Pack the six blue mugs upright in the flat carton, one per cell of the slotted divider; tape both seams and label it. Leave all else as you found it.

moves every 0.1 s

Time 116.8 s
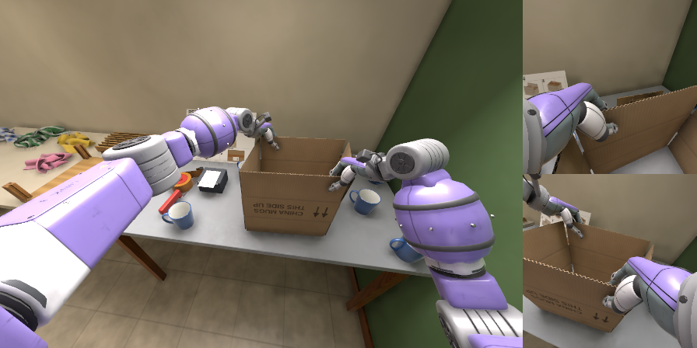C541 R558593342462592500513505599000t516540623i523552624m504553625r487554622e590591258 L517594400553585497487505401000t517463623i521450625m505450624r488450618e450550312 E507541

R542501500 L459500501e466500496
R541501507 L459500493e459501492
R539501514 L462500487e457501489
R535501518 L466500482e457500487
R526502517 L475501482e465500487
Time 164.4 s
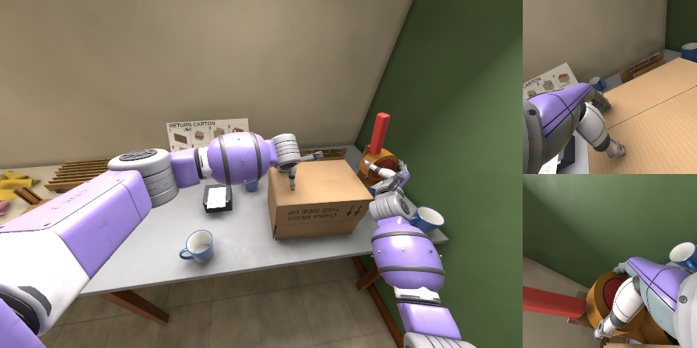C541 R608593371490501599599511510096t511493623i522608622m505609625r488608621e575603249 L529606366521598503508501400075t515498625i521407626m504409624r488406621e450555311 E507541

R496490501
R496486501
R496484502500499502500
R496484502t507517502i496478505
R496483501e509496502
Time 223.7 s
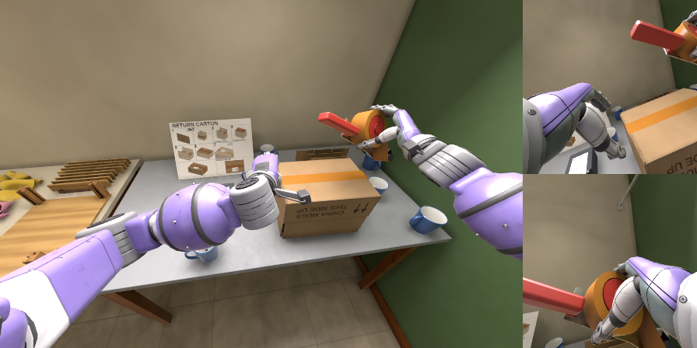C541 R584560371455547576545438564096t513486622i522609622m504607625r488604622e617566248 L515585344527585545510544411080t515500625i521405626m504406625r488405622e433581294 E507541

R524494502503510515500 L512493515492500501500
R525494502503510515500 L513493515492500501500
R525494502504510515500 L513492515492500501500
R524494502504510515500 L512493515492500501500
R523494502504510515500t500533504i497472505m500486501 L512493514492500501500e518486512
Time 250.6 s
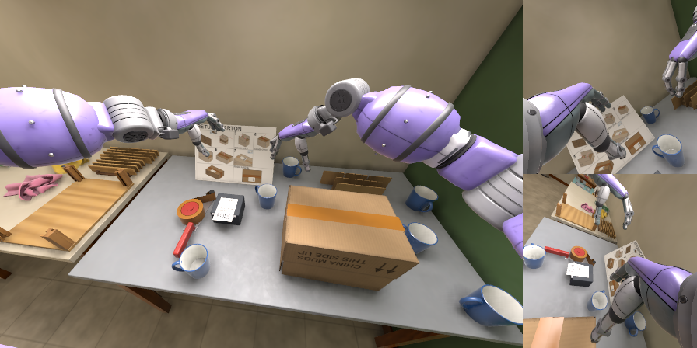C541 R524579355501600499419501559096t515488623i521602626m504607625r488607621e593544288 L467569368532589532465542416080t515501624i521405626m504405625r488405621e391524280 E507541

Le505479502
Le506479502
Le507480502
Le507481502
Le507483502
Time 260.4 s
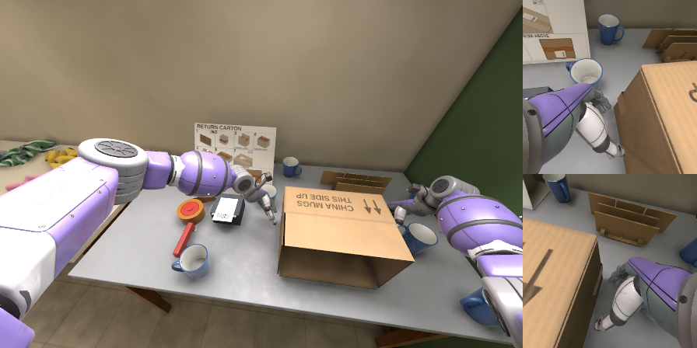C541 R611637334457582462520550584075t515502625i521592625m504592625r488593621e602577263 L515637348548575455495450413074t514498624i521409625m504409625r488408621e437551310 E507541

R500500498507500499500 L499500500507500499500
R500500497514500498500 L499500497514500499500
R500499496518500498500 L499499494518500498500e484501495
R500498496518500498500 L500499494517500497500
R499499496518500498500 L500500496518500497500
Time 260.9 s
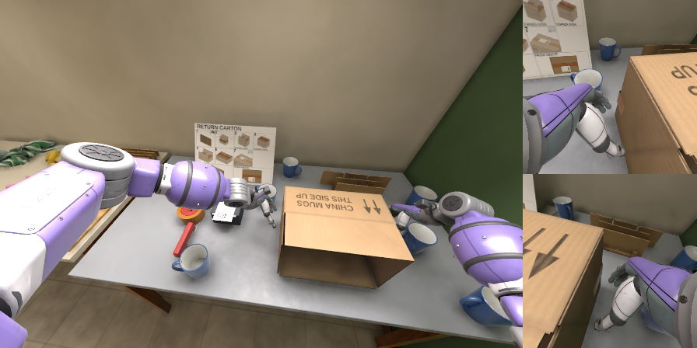C541 R611637334460591485521525595075t515502625i521592625m504592625r488593621e604584249 L515637347551582475494475403074t515498624i521409625m504409625r488408621e432552309 E507541

R499500497518500498500 L499500497518500497500
R499500497518500498500 L499499497519499497500
R499500496518500498500 L499499497519499497500
R499501496518500498500 L499500497519500497500e488529480
R499501496518499498500 L499501497518500497500
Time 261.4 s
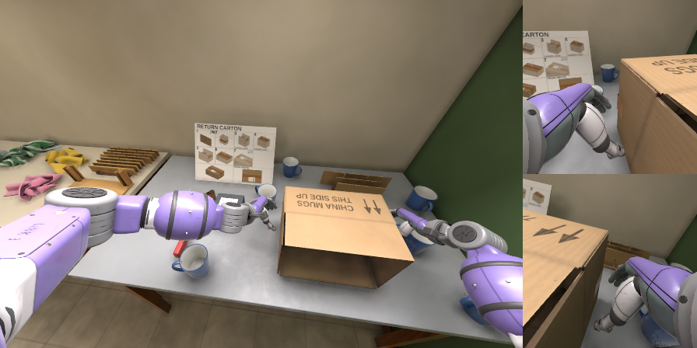C541 R611637333465592516521491597075t515502625i521592625m504592625r488593621e603591232 L515637346555583504494509401074t515498624i521409625m504409625r488408621e422567298 E507541

R499501497518499498500 L499502497518500497500
R499501497518500498500 L499502496518499498500
R499501496518500498500 L499501496518499498500e498525479
R499502496518500498500 L500502496519500497500e500524480
R500502497518500498500 L500502497519500497500
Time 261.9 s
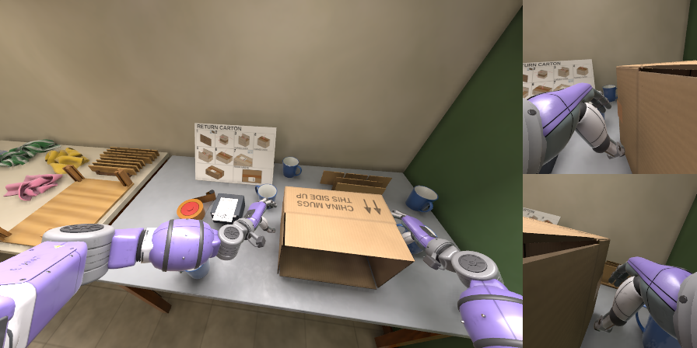C541 R611637332468583546520459589075t515502625i521592625m504592625r488593621e596597222 L514637345559575531495541409074t515498624i521409625m504409625r488408621e420580287 E507541

R500503497518500498500 L500503497519499498500
R499502497518500498500 L499502497518499498500
R499503497518500498500 L499503496518500497500
R499502498517500497500 L499503497518500497500
R499503498518500497500 L500503497518500498500e512511494
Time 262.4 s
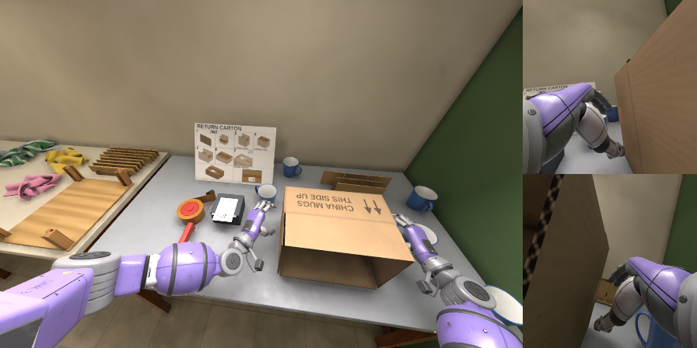C541 R611637331471565571517431570075t515502625i521592625m504592625r488593621e581606224 L514637344562558553499569427074t515498624i521409625m504409625r488408621e423590279 E507541

R499503498518499497500 L500502497518500498500
R500502498516500498500 L500502497517500498500
R500501499510500499500 L501502497511500498500
R500500500504500499500
hold
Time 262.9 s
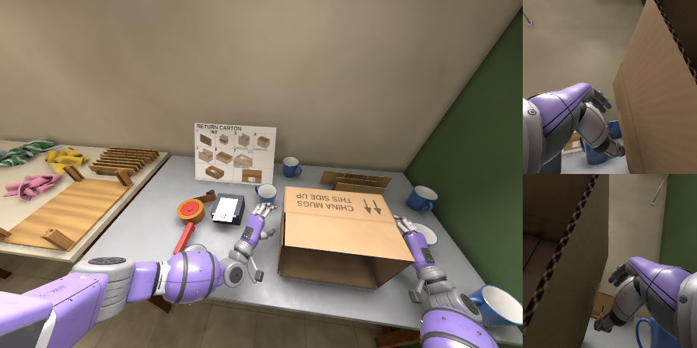C541 R610637331473550582515418555075t515502625i521592625m504592625r488593621e575607231 L514637344563544563501582442074t515498624i521409625m504409625r488408621e428594277 E507541

hold
hold
hold
R500501500
R499501500
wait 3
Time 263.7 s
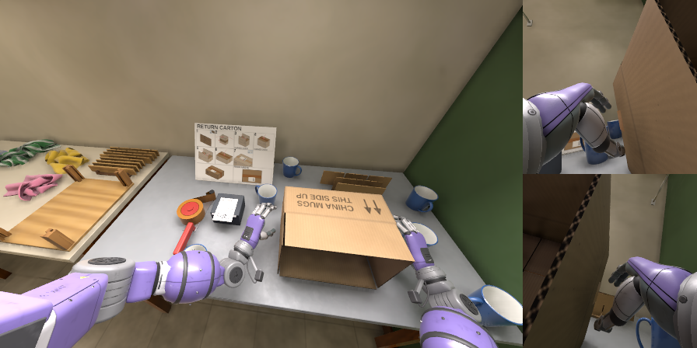C541 R610637331473550582515418555075t515502625i521592625m504592625r488593621e575607231 L514637344563545563501581442074t515498624i521409625m504409625r488408621e428594277 E507541

R494500500 L506500499
R488500501 L512500499
R485500502 L515500498
R487500502 L513499498
R492500501 L508500499
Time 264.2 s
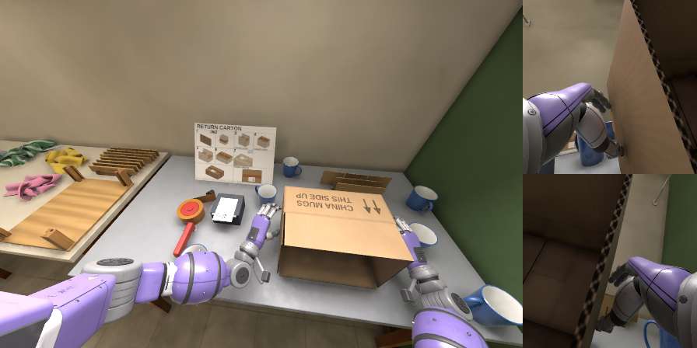C541 R605637332473551582515418555075t512502624i520592625m504592625r488593621e571609230 L519637343563545564501582442074t512497624i521409625m504409625r488408621e431595277 E507541

L505500499500500500500t503501500
R496501501t504500500 Lt505501501
Rt505500500i502500500 Lt506502501
R497500501499499501500t506499500i503500501 L504499499499501500500t507502501i502500501
R497493501492499502500t507499500 L504493500492500500500
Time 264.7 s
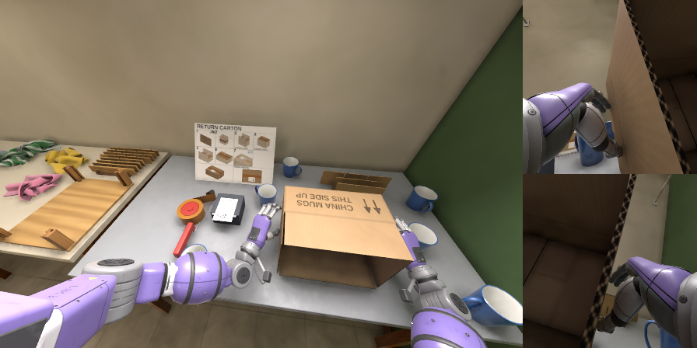C541 R605637332473551582515419556075t511502624i519592625m504592625r488593621e571609229 L519637343562545564500581442073t511497625i520408625m504409625r488408621e431595277 E507541

R497486501485499502500t508499500 L504486501485500501500t508503500
R496483501481499502500i503499500 L503482499481501502500t509503500e481487506
R495485501481499503500t508499500i503500500 L503483499481501501500t509502500i502499500e483485509
R495487502481499503500t509500501i503500500e545479479 L503486499480501501500t510501500e487485511
R494490501481499503500i503500500e547475486 L504489499480501501500i503498500e490483513
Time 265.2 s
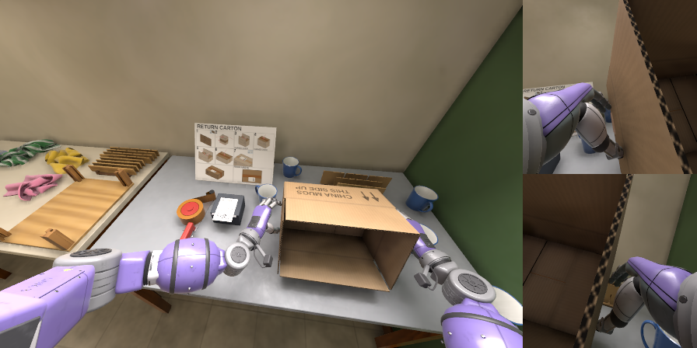C541 R605631331471571564518438577075t512501624i520591626m504592625r488593621e586603217 L519632343560563549499562421075t512499624i520410626m504409625r488408621e422589280 E507541

R494492500481499503500t509500501e538476496 L504491498481501501500t511500500
R493494500481499503500t509500500 L504493497481501501500i503498500
R494498500481500503500t510500500i503500500 L504495496480501501500t512500500
R494501499481500504500 L504498495480501501500t513500500i502498499
R494502499481500504500i504500500 L504500495480501502500
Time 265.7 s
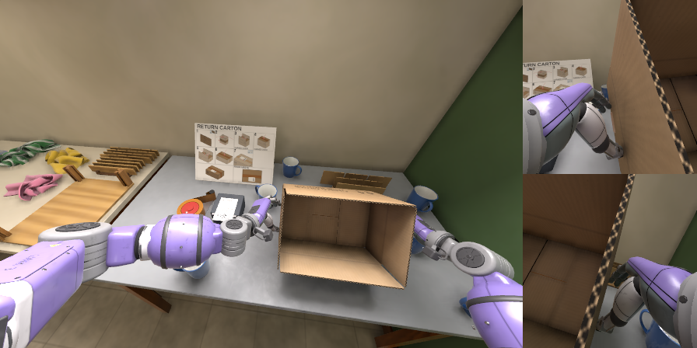C541 R604629330467589533520473594075t513502624i521592625m504592625r488593621e601593219 L518630342557580520496527404075t512498624i521408626m504409625r488408621e419579288 E507541

R494504499481500503500t511500500 L504502496480501502500t514500500
R494506499480500503500 L504503496480501501500e505480519
R494508498480500503500t511500500 L504506495480500501500t515500500e507481518
R494510497481500503500t512500500 L504508495480500501500e509483516
R494512497481500504500 L504510495480500501500e511485515
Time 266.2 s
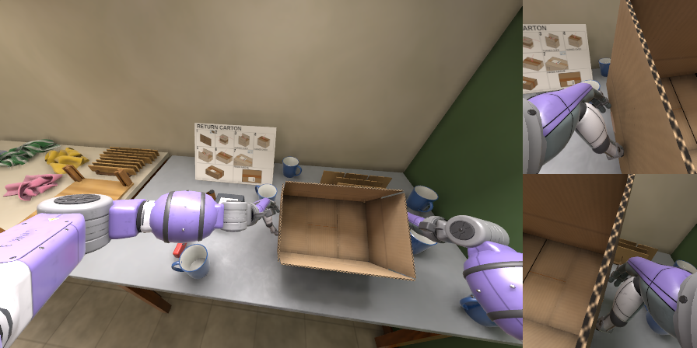C541 R603633327463593500520508598075t514502624i522593625m504592625r488593621e606589230 L516633339553584491495492400075t513498624i521407625m504409625r488408621e421569297 E507541

R493515497481500504500 L504514494480500501500t516500501i502500501
R493517498481500503500t512499501i502499501 L504515494480500501500i501500501
R493519498481500503500 L505516495480499501500
R493522497481500503500t513499500 L505519495480499502500t516501500
R495523497481500503500t513499500i502499500 L505520494481499502500
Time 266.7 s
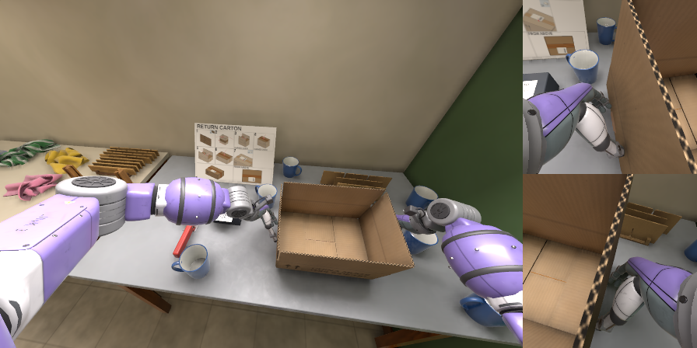C541 R602642324459585468519542589075t514502625i521592626m504592625r488593621e604586245 L515643335549578461496457410075t514498625i522408626m504409625r488408621e428564302 E507541

R497522497483500503500 L503519495482499501500
R506514497489501502500t514498500 L494512498489499500500t516500499
R515505497i501499500 L485504501496499500500
R513500497i499500500 L486500501i499500500e492495499
R507500498t498500500 Lt498500500
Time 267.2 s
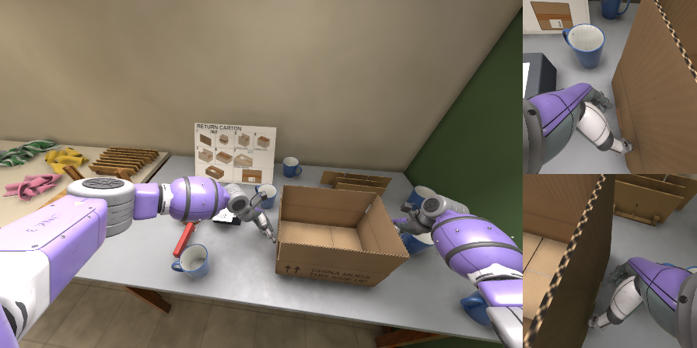C541 R606648322456578454518557580076t527501624i523591626m504592625r488593621e602583255 L511648334548571449497443418075t529498624i522408626m504409625r488408621e429565303 E507541

Rt490501500i498501499 Lt488500501
Rt489501500i499500500 Lt487500501i499501500
Lt491500500
hold
R501488500503497499500t499505500i500494500m500494500r500494500 L500487500503502502500t498496500i500503500m500506500r500506500
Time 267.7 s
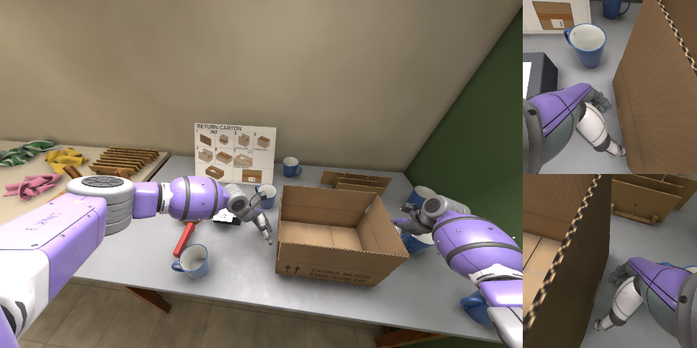C541 R607648322457578454518557580075t516502625i521592626m504592625r488593621e602583255 L510648334548571449497443418075t516498625i521408626m504409625r488408621e429565303 E507541

R501466499507493496500t499510500i500490500m500489501r500488500 L499466500509507504500t499490500i500509500m500511500r500512500
R501450498511491494500t499511500i500490500m500488500r500488500 L499450500513511506500t500488500i500510500m500512500r500512500
R501446497512490494500t500511500i500489500m500488500r500488500 L499446499513512507500t500490500i500510500m500512500r500512500
R502446498512490494500t500510500i500489500m500488500r500488500 L499446499513512507500t500490500i500511500m500512500r500512500e490465505
R501447499511490495500t500509500i500488500m500488500r500488500 L499447499514511507500t500491500i500512500m500512500r500512500e492465504
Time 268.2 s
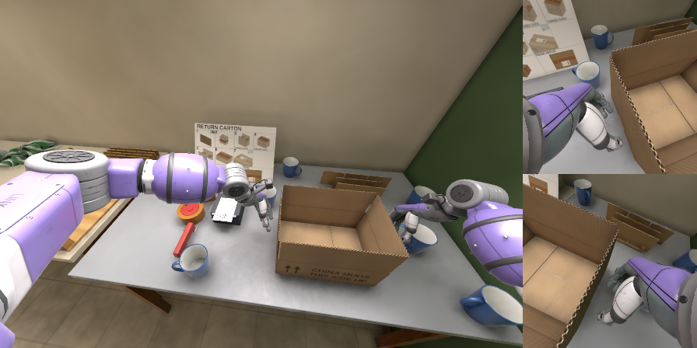C541 R608624322472589465509539591044t515516625i521576626m504575625r488575621e611579244 L509624334532585459487461409045t515484625i521422626m504426625r488426622e423550306 E507541

R501446499511490495500t500510500i500489500m500490500r500490500 L499445499514512507500t500490500i500513500m500505500r500507500e493466503
R501446497511490494500t500510500i500493500r500495500 L499446498513512507500t500490500i500507500m500506500r500505500e495468502
R493458497512490494500t500503499i500496499m500498499r500497500 L507458496513512507500t500500499m500502500e504474504
R478478496512490495500t501514496i499490497m500495498 L520478492513512507500t501491498i500507498m500506499
R467495495511490495500t500501500i500499500m499500500 L531495488513512507500t500498500i500502500m500501500
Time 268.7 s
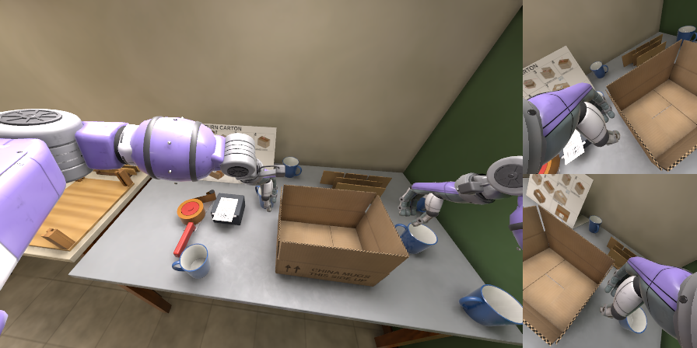C541 R605602321488598482495518598020t515529624i521563625m504564624r488565621e617574237 L512602333514597478471483406024t515474624i521435625m504435625r488434621e425536308 E507541

R462501495512490494500t501509498i500496499m500498500 L537501486514511507500t500494499i500504499m500502499
R462504495512490494500t501514496i500493498m500496499 L536504486514511506500t501486496i500508497m500504498
R464509495510490495500t500497501i500503501m500501501 L533508487512510506500t500499500i500501500m500501500e539502510
R475521497507493497500 L523520491508507504500t499504502i500496501m500498501e530509506
R488540499t499489503 L511539496504504502500e518522502
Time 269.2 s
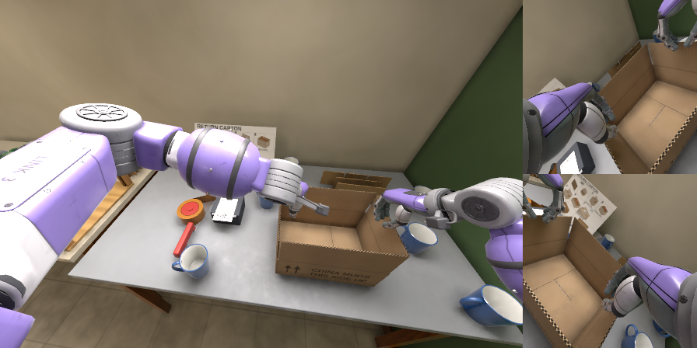C541 R587606320500600499479501598014t516533623i521562625m504563625r488565621e614579229 L528606328500600499455499411014t515467623i521439625m504437625r488435621e443538314 E507541

R506540499m500501500 L493540500e498523498
R525522497 L473522504t500501500e476511494
R539507495 L462508505e463501491
R544510493 L457511505e460501489
R542519494 L459521505r499501500e465506488
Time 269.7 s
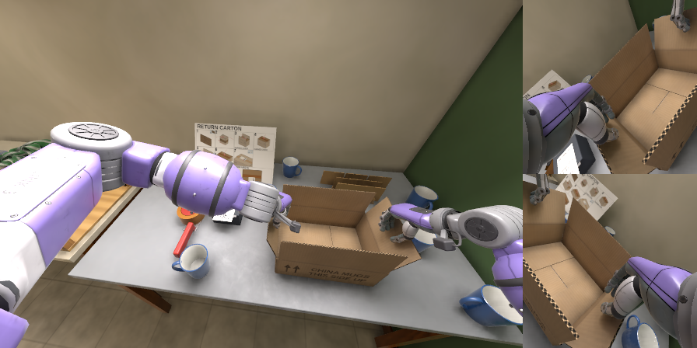C541 R600618318499600500478499598020t515529624i521564626m504564625r488567622e615579221 L516618329501600500453500412020t515470624i521436625m504436625r489433622e433543310 E507541

R539528495r499498500 L463529505r499502500e471512487
R535530496500501499500r499497500 L467530505r499503500e475513487
R531527496 L469527504e479511489
R520507497r499498500 L479507502r499503500e484500493
R504475499 L495475500e492484499
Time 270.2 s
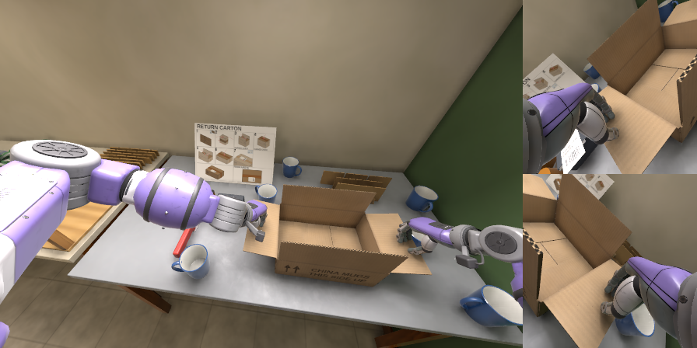C541 R616629315500600500478500598019t516530624i521564626m504564625r487564622e615578219 L500629330500600500453500412018t516469624i521436625m504436625r487436622e420547304 E507541

R492455503500499500500r500501500 L508455499500501500500t499502500r500499500e499472503
R484454505501497501500r500501500 L516455496500505500500t500501500e505471505
R477464509502495501500 L522465493500510500500
R471472514502493501500 L529471491500515500500
R467479516503491502500 L531478489499519500500
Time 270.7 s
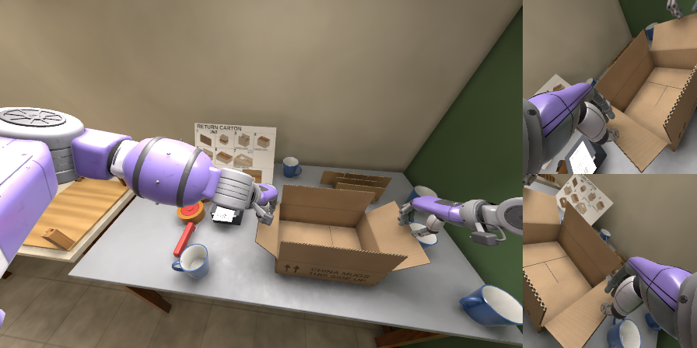C541 R609610318499600502473497596020t515529624i521564626m504564625r487565622e618573223 L507610329500600500445501417020t515471624i521436625m504436625r487435622e423535307 E507541

R466480516504490503500 L533480488500520500500
R468480516503490502500 L532480488500519500500e521481508
R467480516503490502500 L532480488500519500500e523479507
R466485516504490502500 L532485488500519500500e524483506
R467494516504491502500 L532493488500519499500e525490506
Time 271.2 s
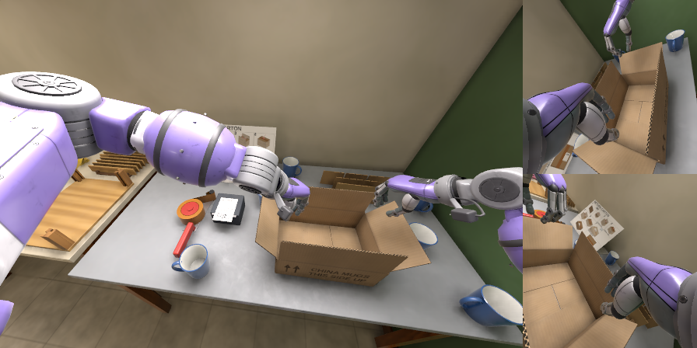C541 R589599328495600508455490589020t515529624i521564626m504564625r487565622e616575234 L526599322500600500417500444020t515471624i521436625m504436625r487435622e434525311 E507541

R467501517504490503500 L532501487499520499500
R468504516504490503500 L532504488500520500500
R468505516504491502500 L532505489500519500500
R467506516503491502500 L532506488500519500500
R469508515503491502500 L530509488500518499500
